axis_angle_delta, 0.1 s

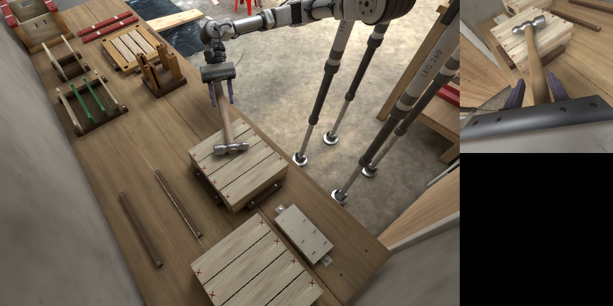R 634 -192 75, 38 73 -57, 89 -46 0, 47. Base. Camera 932 329 686, -27 -47 -84, -81 59 -7

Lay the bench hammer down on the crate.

position: 0.0 0.0 0.0; rotation: -0.16 -0.15 0.97 0.1; gripper: 0.7
base: 0.0 0.0 0.0
